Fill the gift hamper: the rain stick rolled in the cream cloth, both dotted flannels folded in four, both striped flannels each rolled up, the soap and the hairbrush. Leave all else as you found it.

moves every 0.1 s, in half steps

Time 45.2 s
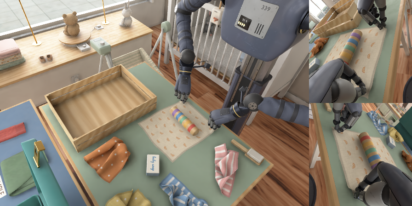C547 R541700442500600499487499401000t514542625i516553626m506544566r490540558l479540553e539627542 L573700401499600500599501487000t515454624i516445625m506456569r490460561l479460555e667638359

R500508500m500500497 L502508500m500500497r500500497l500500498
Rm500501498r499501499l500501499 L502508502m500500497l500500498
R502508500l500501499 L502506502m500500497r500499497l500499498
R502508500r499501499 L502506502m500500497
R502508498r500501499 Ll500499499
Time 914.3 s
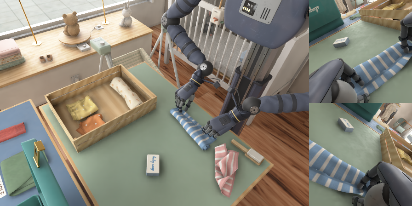C547 R539698424496599485417489445010t515529625i515564626m507544572r490541563l478540556e521627510 L564698393478595520588511547010t515471624i515436626m507456573r490458563l478460558e672631387

Rt500499500 Lr500500502
Rr500500502l500500502 Lr500501501
Rr500500502 Lr500501501
hold
Rr500499501l501499501 Lr500501501
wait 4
R500496500503500496500t500493500i500508500 L498496500503500496500t500507500i500493500
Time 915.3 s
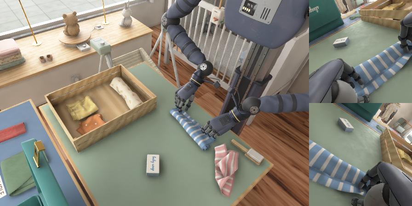C547 R539698424496599485417489445012t515528625i515565625m507544574r490540566l479539560e521627510 L564698393478595520588511547012t515472624i515435626m507456574r490460566l478461559e672631387

R500490500505500495500t500485500i500516500 L498490500505500495500t500515500i500484500
R498484500506500491500t500486500e485492495 L498484498505500493500
R498482498508500489500e483492495 L498482498506500491500
R500480498506500491500e486492498 L498482498506500491500
R500480500503500492500 L499480496505500493500
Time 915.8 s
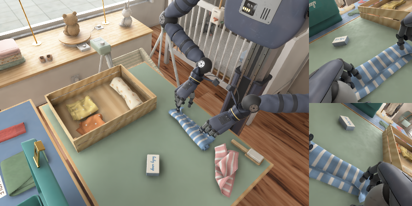C547 R539694424504599490416498445034t515513625i515581625m506544574r490540566l479539560e518625509 L563695393484596524588503548034t515487624i515419626m507456574r490460566l478461559e671631382

R498482500 L499482494501500494500
R494486497 L495484491
R491486492498500500500 L492486487498498498500
R488486488 L489486480496494499500
R485488483496500501500 L484486475494492501500
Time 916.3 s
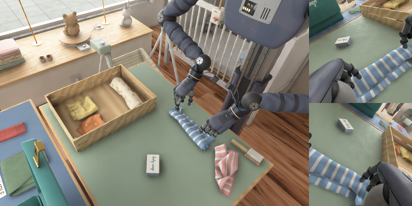C547 R538690422506599490416499445035t515513625i515581625m506544574r490540566l479539560e516624509 L562690390486596523587500549035t515487624i515419626m507456574r490460566l478461559e669631379

R481490483493500503500 L483488471492492501500
R481492483493500503500 L481490468492492501500
R480492485493500503500 L483494471491492503500
R484494485493498503500 L486496475491494503500e489506502
R489498490495498503500 L491498482493496503500e492504501
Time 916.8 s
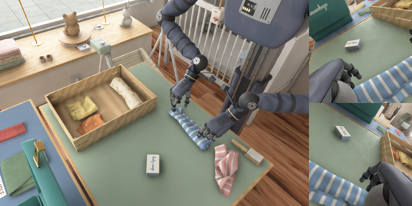C547 R533688418504599484417494445035t515513625i515581625m506544574r490540566l479539560e514623509 L557688382484597515583505555035t515487624i515419626m507456574r490460566l478461559e666633381

R495500495498500502500 L495500491496498501500e496502501
L498500498e498500502
hold
hold
R496504497500500498500t500505500i500496500 L496504499502500498500t500495500i500504500
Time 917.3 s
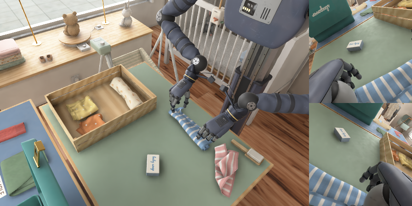C547 R532688417503599483417493445035t515513625i515581625m506544574r490540566l479539560e514623508 L557688381483598513583507556035t515487624i515419626m507456574r490460566l478461559e666633381

R493508495503500494500t500506500i500495500 L492508497503500494500i500505500
R487514492506498491500i500495500 L489512494506500491500t500499500i500501500
R486516490508498489500t500501500i500498500 L489516492508500489500t500494499i500505499m500500499r500500499
R485518491508498489500t500504499i500495499r500500499l500500499e483494483 L487518494508500489500t500501500i500501500m499500500r500499500
R489518492506498491500t500502500i500497500r500501500l501500500e484494485 L491520494506502491500t500495499i500507499r500500499
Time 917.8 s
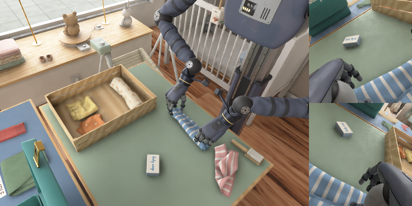C547 R529692415511599489417503444024t515520624i515574625m506544574r490540566l478539559e511622506 L554692380491598519583496556027t515482624i515424625m506456574r490460566l478461559e660635378

R494518497t500504500i500495500r500500499 L494518497t500501500i500499500m500500501r500500501
R498516500t500499500i500501500r500500501l500500501 L498516500500500498500
R502514500t500499500i500501500r500499500 L500516502
R502514500t500499500r501500500 L500514500
R500514500r500500499 L500514500
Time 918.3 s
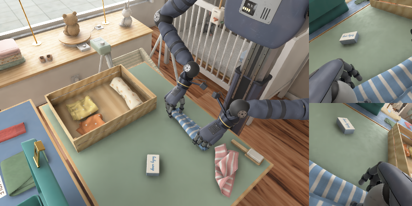C547 R529696415513599490418505443024t515520624i515573625m506544574r490540566l478539560e511623504 L554697379493598520583495555027t515482624i515424625m506456574r490460567l478461559e657636377

R500512500 L500514500
R500510500 L500512500
R502508500 L500508500
R500506502 L500506500
R500504502
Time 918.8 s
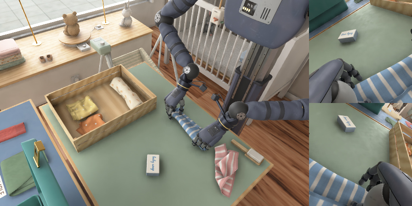C547 R529699415513599489418504443024t515520624i515574625m506544574r490540566l478539560e512623504 L554699379493598520583495555027t515482624i515424625m506456574r490460567l478461559e657636378

L500502500
hold
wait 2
R504500501t500491500i500509500 L504500503t500509500i500491500
R506500503t500484500i500516500 L506500503500500502500t500516500i500485500
R507500505500500502500 L508500503
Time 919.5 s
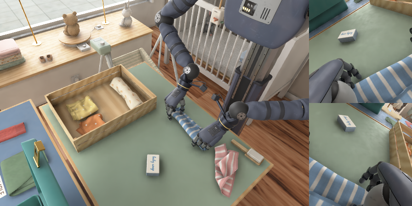C547 R529699415513599489418504443036t515512625i515582625m506544574r490540566l478539560e513623504 L554699380492598520583495555039t515490624i515415625m506456574r490460567l478461559e658636378

R507502505 L507500505t500508500
R507502505 L505500505498500502500
R505500505500500502500 L505500505
R505500505 L506500503500498502500
R508500503498500502500 L508500503500498502500
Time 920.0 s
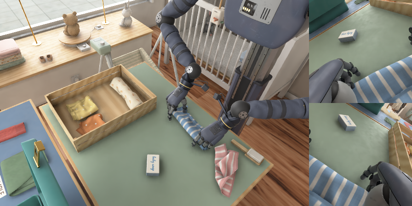C547 R531699416511599489418503443048t515504624i515589625m506544574r490540566l478539560e514624505 L556700381491598519583497556050t515498624i515409625m506456574r490460567l478461559e660636380

R508500503 L507500505
R508500503 L505500505498500502500
R504500503 L504500503
hold
R500500500500500502500
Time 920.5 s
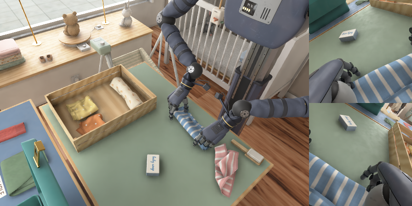C547 R532699417511599488418502443048t515504624i515589625m506544574r490540566l478539560e515624506 L557700382490598518583498556050t515498624i515409625m506456574r490460567l478461559e661635381

hold
hold
hold
R500500500500500498500t500505500i500494500 L500500500502500498500t500494500i500506500
R502500502503500496500 L498498500503502496500
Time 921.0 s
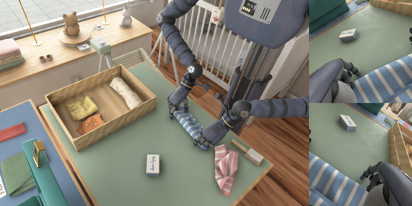C547 R532699417511599489418502443044t515506624i515586625m506544574r490540566l478539560e515624506 L557700382491598519583497556046t515495624i515412625m506456574r490460567l478461559e661635381

R502498502503500496500t500505500i500494500 L498498500503502496500t500494500i500506500
Rt500504500i500494500 Lt500495500i500505500
R502500500500500498500t500504500i500495500 L500500500502500498500t500495500i500505500
R502500502502500498500t500504500i500495500 Lt500495500i500505500
R502500502502500498500t500503500i500495500 L500500498500500498500i500505500
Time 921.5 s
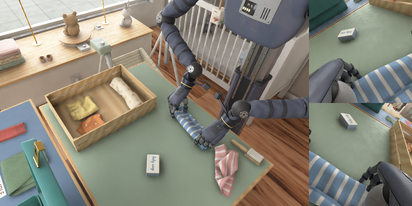C547 R533699418513599490418505443033t515513624i515578625m506544574r490540566l478539560e514624506 L557699382493598520583495555034t515487624i515420625m506456574r490460567l478461559e660635380

Rt500504500i500495500 L500500498500500498500t500496500i500505500
R502500502t500504500i500495500 Li500505500
R504500503t500504500i500495500 Lt500496500i500505500
Rt500504500i500495500 L498500500t500496500i500505500
Rt500504500i500495500 Lt500496500i500505500
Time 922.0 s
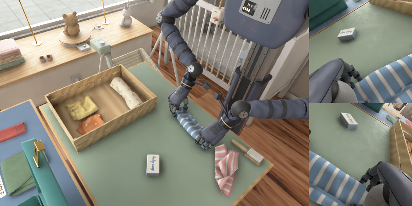C547 R533699418513599490418505443025t515518624i515571625m506544574r490540566l478539560e514624506 L557699381493598520583494555026t515483624i516427625m506456574r490460567l478461559e660635379

R502500500t500504500i500495500 Lt500496500i500504500
R502502502498500502500t500505500i500495500 L500500500498500502500t500496500i500505500
Rt500505500i500495500 L500500500497500504500t500496500i500505500
R502500502497500504500t500505500i500495500 Lt500496500i500505500
R502500500t500505500i500495500 L500502500497498504500t500496500i500505500
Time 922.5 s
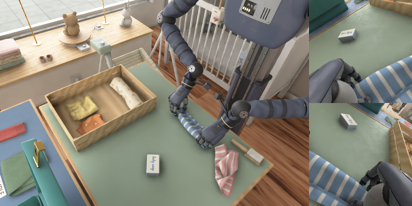C547 R534699418511599489418503443013t515525624i515563626m507544574r490540566l478539560e515624507 L556699381491598519583496555016t515476624i516435626m506456574r490460567l478461559e660635380

R502502500497500504500t500505500i501495500 L500502500497498504500t500496500i500505500
Rt500505500i501495500 Lt500496500i500505500
Rt500505500i501495500 Lt499496500i500506500
Rt499505500i500495500 Lt499495500i500506500
Rt499505500i500495500 Lt500495500i501506500
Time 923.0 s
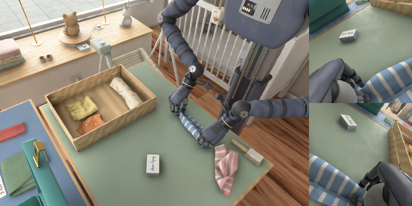C547 R534700418510599488418501443003t515532625i516556626m506544574r490540566l478539560e516625507 L556700381490598518583498556006t515471624i516443626m506456574r490460567l478461559e661636381

Rt500505500i501494500 Lt500495500i501506500
Rt500506500i501494499 Lt500495500i501507499
Rt500507500i501493498 Lt500495500i501507498
Rt500506499i500497499 Lt500495500i501506498
Rt501508497i501492497l500500499 Lt500494500
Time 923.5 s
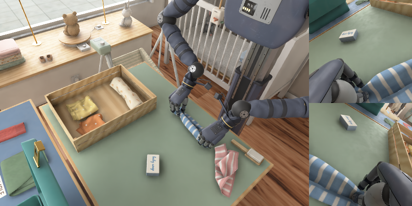C547 R534699418510599488418501443000t515535626i516554626m506544574r490540566l478539560e516625507 L556700381490598518583498556000t515466625i517449625m506456574r490460567l478461559e661636381

Rt501513496i502487496m500500497r500501498l501500497 Lt500493499
Rt501515495i503484494r500500497 Lt500496499i500501500
Rm500500497r500500497l501501497 Lt501492497i501506498m500500499r500500499
Rm500500497r500500497l501500497 Lt501487496i502511496m500500497r500500497l501500498
Rt501515495m500500497r500500497l501500498 Lt501485495i502513495
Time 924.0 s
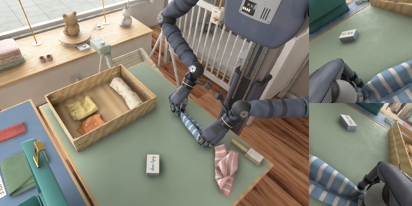C547 R534699418510599488418501443000t515535625i518552626m507544569r490540562l479539555e516625507 L556700381490598518583498556000t515464625i517449626m506456572r490460565l479460558e661636381

Rm500500497r500500497l500500498 Lm500500497r500500497l501500497
Rm500500497r500500497l500500498 Lm500500497r500500497
Rm500500497l500500498 Lm500500497r500500497l500500498
Rm500500497r500501498l500501498 Lm500500497r500500497l500500498
Rm500500497 Lm500500497r500500497l500499498
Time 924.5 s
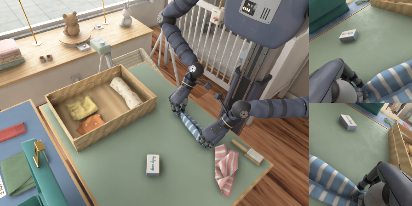C547 R534699418510599488418501443000t515536625i518552626m507544565r490540558l479540552e516625507 L556700381490598518583498556000t515464625i517449626m506456568r490460560l479460555e661636381

Rm500501498r500501498l500501499 Lm500500497l500499498
Rr500501499l500501499 Lm500500497r500499497l500499498
Lm500500497l500499498
Rr499501499l500501499 Ll500499498
Rr499501499 Lm500499498r500499499
Rr499502499
Lr499499499
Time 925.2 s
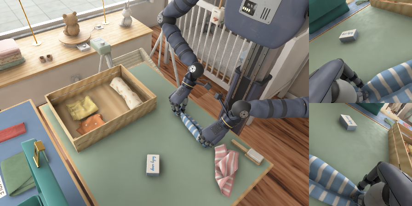C547 R534699418510599488418501443000t515536625i518552626m507545563r490543556l478542551e516625507 L556700381490598518583498556000t515464625i517449626m506455563r490458556l478458551e661636381

Rr500501500 Lr499499499
Lr500498499
hold
Rt501516495i502484494 Lt501484495i502513495r500499500
R500498500t501518494i502482493 L500498500500500502500t502483494i503515494
R500496500500500502500e496498497 L500496500
R500492500497502504500e496498497 L500492500497500504500
